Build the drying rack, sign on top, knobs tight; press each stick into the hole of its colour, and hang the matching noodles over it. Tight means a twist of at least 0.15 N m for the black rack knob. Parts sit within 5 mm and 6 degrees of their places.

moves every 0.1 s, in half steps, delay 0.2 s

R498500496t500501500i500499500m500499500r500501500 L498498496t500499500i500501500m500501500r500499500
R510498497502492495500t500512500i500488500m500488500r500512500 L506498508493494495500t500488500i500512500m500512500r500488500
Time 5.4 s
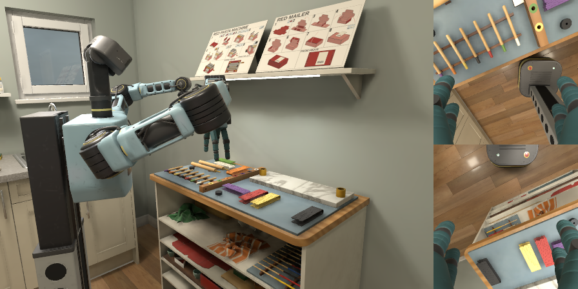C512 R499555489500600500471500596111t519434631i519566631m481566631r481434631e493513414 L462553591500600500529500404112t519566631i519434631m481434631r481566631e386510596

R526498498506478486500 L517498525482482486500
R546498498512462474500t500511500i500489500m500489500r500511500 L532498547471470477500t500489500i500511500m500511500r500489500
R556502497514450464500t500510499i500490499m500490499r500510499 L544498563463460469500t500489500i500511500m500511500r500489500
R563502491515446454500t500511500i500490500m500490500r500510500 L551500571455456464500t500489500i500511500m500511500r500489500
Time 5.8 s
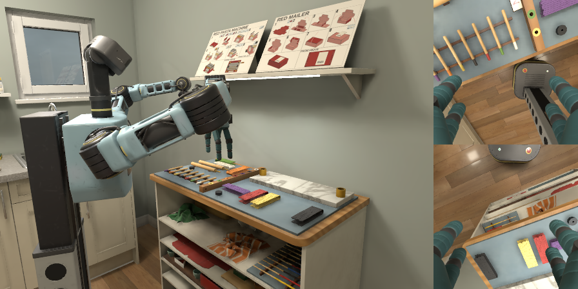C512 R503555489507600504461499592092t519446631i519555632m481555632r481445632e493514412 L465552595507599491537489408093t519554631i519445631m481445631r481555631e386514597

R564504486515444450500t500511500i500489500m500489500r500511500 L551500573452454461500t500489500i500511500m500511500r500489500
R562506481516444447500t500512500i500489500m500489500r500511500e487522428 L549500572451454459500t500489500i500511500m500511500r500489500
R558508478516446446500t500512500i500489500m500489500r500511500 L546500571452454457500t500489500i500511500m500511500r500489500
R552512474515448444500t500510500i500489500m500489500r500511500 L543502570452454457500t500489500i500511500m500511500r500489500
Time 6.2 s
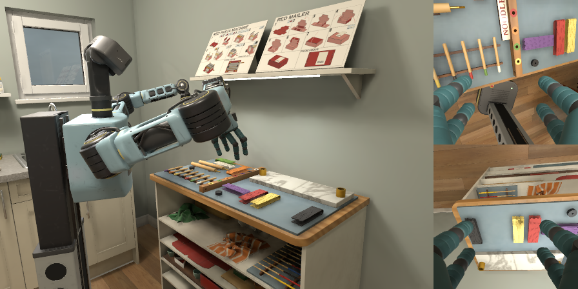C512 R515556488530593519433506574068t519459631i519543631m481543631r481457631e493517402 L475552607534589469553455428069t519542631i519456631m481456631r481544631e386523600

R549514473516450441500t500505500i500495500m500495500r500505500 L541504569451456455500t500488500i500511500m500511500r500489500
R547516473515452439500t500503500i500495500m500495500r500505500 L542506571451454455500t500488500i500512500m500512500r500488500
R544516472512454438500 L542506577454452456500t500494500i500512500m500512500r500488500
R541518471511456437500t500507498i500490498m500490498r500510498 L542508582456448459500t500494500i500506500m500506500r500494500
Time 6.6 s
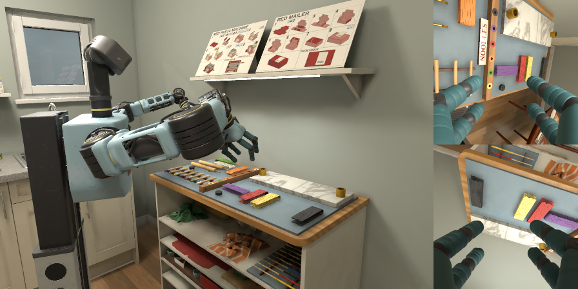C512 R525558485551576540419527552051t519468631i519535631m481535631r481465631e488525387 L483553620564565459552424461043t519528632i519469632m481469632r481531632e384535602

R539520470509456437500t500501500i500499500m500499500r500501500 L542508586457444463500i500506499m500506499r500494499
R537520471508456436500i500499500m500499500r500501500 L537510584455444464500t500492498i500508497m500508497r500492497
R536520469507456437500 L530510579453446463500t500499500i500503500m500503500r500497500
R532522471506458435500 L524512575451448464500t500501500e494534496
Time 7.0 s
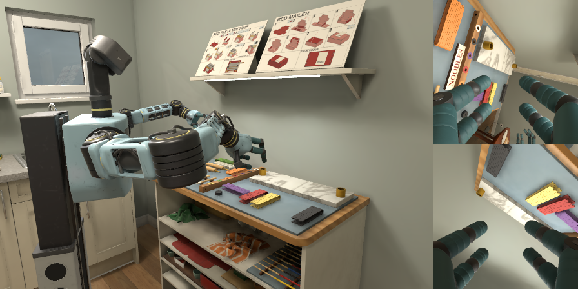C512 R533561481562551560423555532044t519470631i519530631m481530631r481470631e480534374 L491554635588537469539408499028t519521631i519477631m481477631r481523631e384541603

R533522472504458436500 L518512573452448466500
R530522474501460439500 L513516576454444474500r500501500
R527520478500462442500 L508518579457440481500
R522520480499464447500 L500520578456440488500
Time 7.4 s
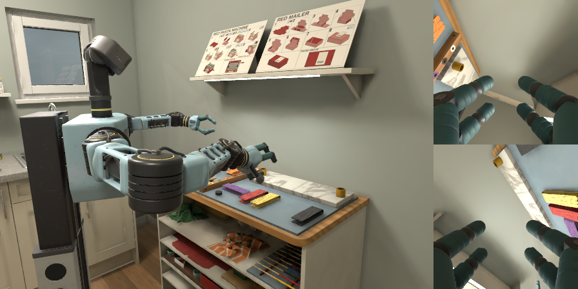C512 R539564477559526576444581517045t519469631i519531631m481531631r481469631e472541367 L495555649599512491515407534028t519522631i519478631m481478631r481522631e383548602

R518522482498466452500 L492520571454442489500
R520520481497468453500 L484518563452446488500
R522520482496468451500 L476520556447446484500
R522518482496470451500 L470520548446448480500
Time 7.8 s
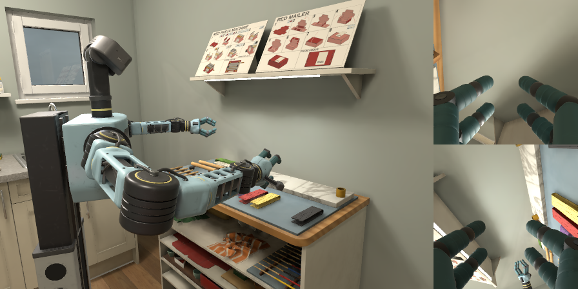C512 R543567475547510588469595506045t519469631i519531631m481531631r481469631e470551366 L494559663597507523492420560028t519522631i519478631m481478631r481522631e381551601

R520518486497470453500 L464522540443448479500
R514512488498476463500 L457522535441450480500
R508506494500486478500 L452524530440452478500
L449524523440454478500
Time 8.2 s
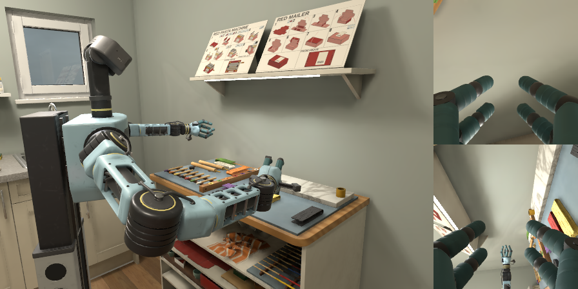C512 R546570472531502595496600500045t519469631i519531631m481531631r481469631e471560370 L488563672587509549462447576028t519522631i519478631m481478631r481522631e378551600

L444524518440454478500e479504493
R496500497500500500500 L438524515438456479500e474518488
L435524512437456480500e478532486
L432526507435456481500e480532486
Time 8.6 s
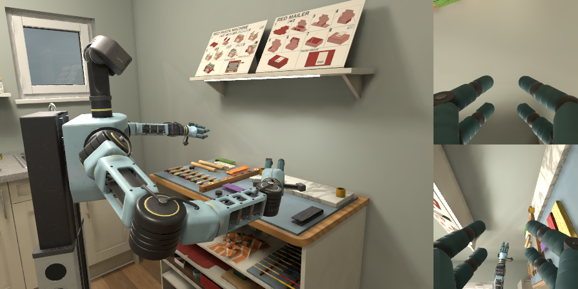C512 R547570472529500596500600500045t519469631i519531631m481531631r481469631e472562371 L478568677572520567436482575028t519522631i519478631m481478631r481522631e374550599

L429528501436456483500e482530486
L425530497436456483500e480520487
R499498498 L420530492437456484500
L417530490437456486500
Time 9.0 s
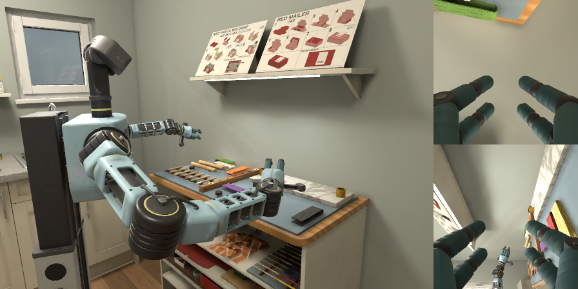C512 R546570472529500596500600500045t519469631i519531631m481531631r481469631e472561371 L466574678557540572418517555028t519522631i519478631m481478631r481522631e370556596

L413530487437456489500
L411530482436454492500
L407532479436452496500
L404532474436452501500
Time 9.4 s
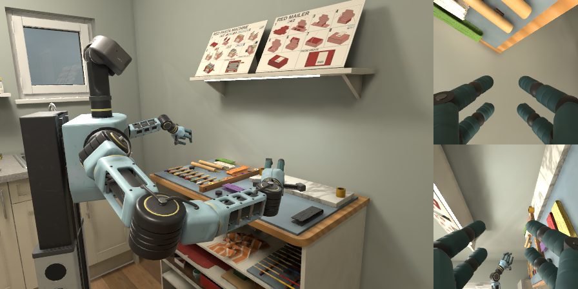C512 R547570472529500596500600500045t519469631i519531631m481531631r481469631e472561371 L450580675542563565410538521028t519522631i519478631m481478631r481522631e367559594

L404532472437452504500
L405532466437452509500
L404532465437450513500e506482508
L408532463439450517500e508476512
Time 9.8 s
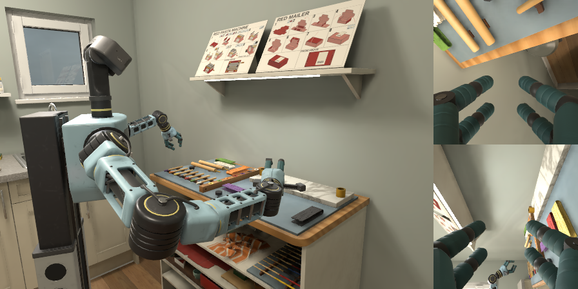C512 R547570472529500596500600500045t519469631i519531631m481531631r481469631e472561371 L434587670525585546410538480028t519522631i519478631m481478631r481522631e366560593

L412530461440450518500
L419528462444452518500
L428524466451458518500
L446518476462468514500
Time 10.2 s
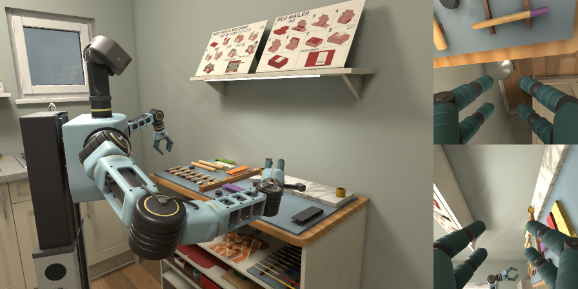C512 R547570472529500596500600500045t519469631i519531631m481531631r481469631e472562371 L418593662508598517418516445028t519522631i519478631m481478631r481522631e367557595

L469510486478482509500
L486502494
hold
hold
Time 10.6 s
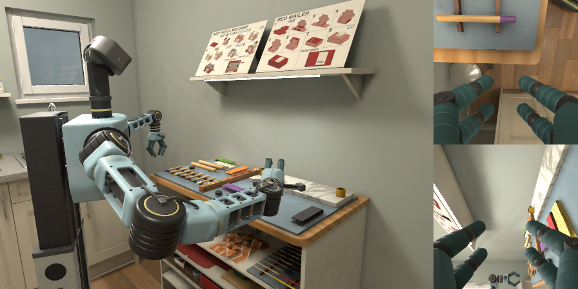C512 R547570472529500596500600500045t519469631i519531631m481531631r481469631e472562371 L411596659501600500426501432028t519522631i519478631m481478631r481522631e369556596

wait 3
R498498496 L497498499
L496498497
hold
R496498497
hold
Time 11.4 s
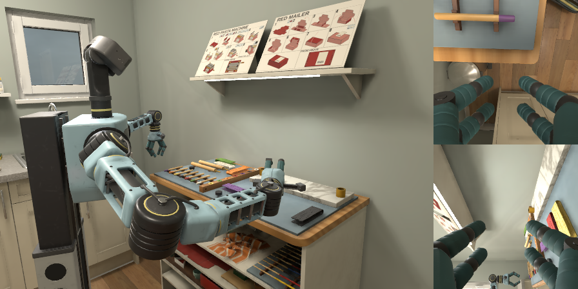C512 R547570472529500596500600500045t519469631i519531631m481531631r481469631e472561371 L411595659500600500426500432028t519522631i519478631m481478631r481522631e369556596

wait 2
B505499500
B514497499
B525494498
B535491498
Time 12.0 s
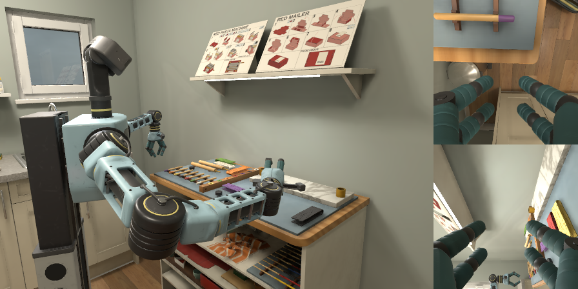C512 R547570472529500596500600500045t519469631i519531631m481531631r481469631e474561371 L411595659501600500426501432028t519522631i519478631m481478631r481522631e372556596

B544489498
B550488497
B555487496
B557486496
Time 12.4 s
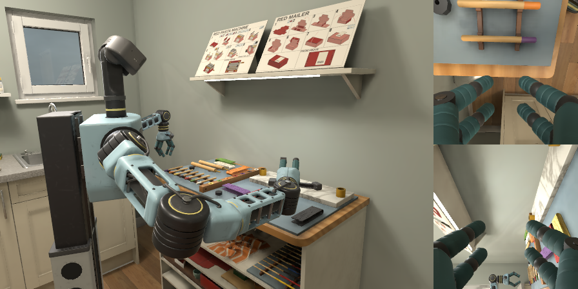C512 R564570472530500595500600500045t519469631i519531631m481531631r481469631e491561371 L429595659501600500426500433028t519522631i519478631m481478631r481522631e391556597

B557486497
B555486497
B551487497
B545489497
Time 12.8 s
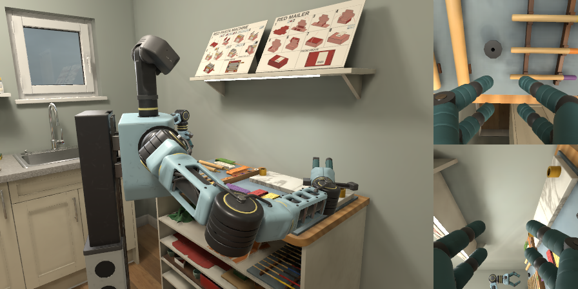C512 R589570472531500595500600500045t519469631i519531631m481531631r481469631e515561371 L457596660500600500425500434028t519522631i519478631m481478631r481522631e417556599

B537492497
B528494498
B517496499
hold
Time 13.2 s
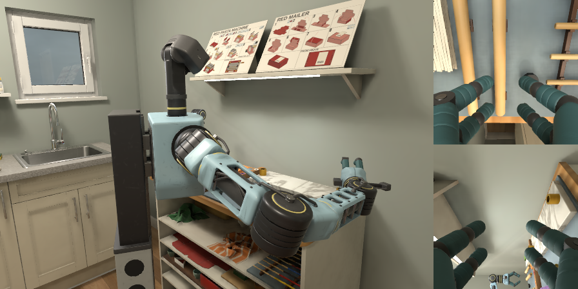C512 R608570471532500595499600500045t519469631i519531631m481531631r481469631e531561371 L477595661500600500425500434028t519522631i519478631m481478631r481522631e434556599

hold
hold
hold
hold
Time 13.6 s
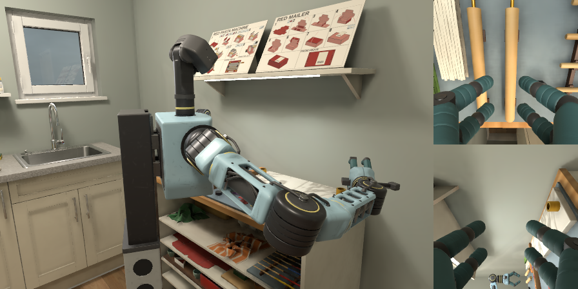C512 R610570471532500595500600500045t519469631i519531631m481531631r481469631e533561371 L479595661501600500425500434028t519522631i519478631m481478631r481522631e436556599

hold
hold
hold
hold
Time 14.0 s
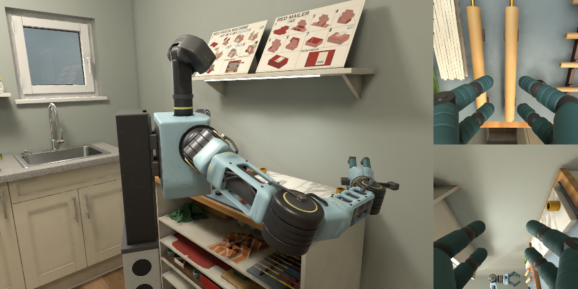C512 R611570471532500595500600500045t519469631i519531631m481531631r481469631e533561371 L480596661500600500425500434028t519522631i519478631m481478631r481522631e436556600

hold
hold
L498508496
L496518496
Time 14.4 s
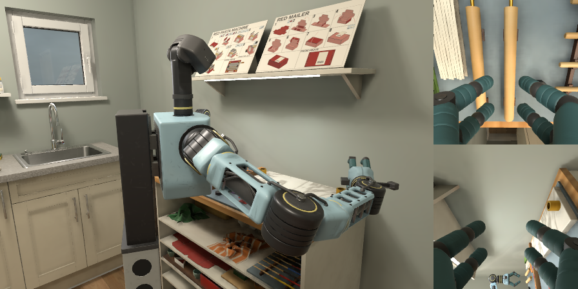C512 R610570471532500595500600500045t519469631i519531631m481531631r481469631e533561371 L480595661500600500425500434028t519522631i519478631m481478631r481522631e436556600

L494530496
L494536496
L493540495
L495542494
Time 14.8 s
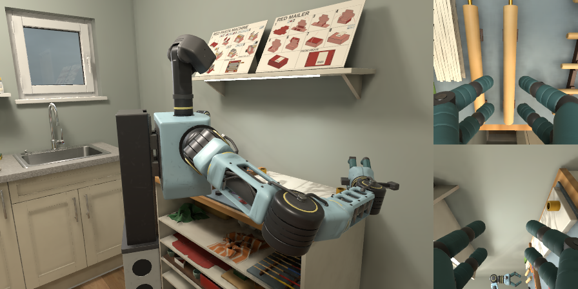C512 R610570471532500595500600500045t519469631i519531631m481531631r481469631e533561371 L479599661500600500425500434028t519522631i519478631m481478631r481522631e435557599

L495542494
L496540496
L496540496
L496540497
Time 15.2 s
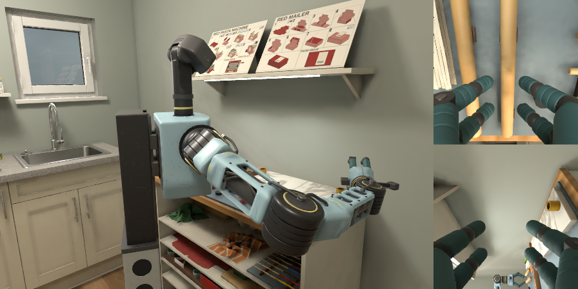C512 R610570471532500595500600500045t519469631i519531631m481531631r481469631e533561371 L479607660500600500425500434028t519522631i519478631m481478631r481522631e434559598

L496536497
L497530499t500495500i500506500m500506500r500496500
L499518498
Lt500495500i500506500m500506500r500496501
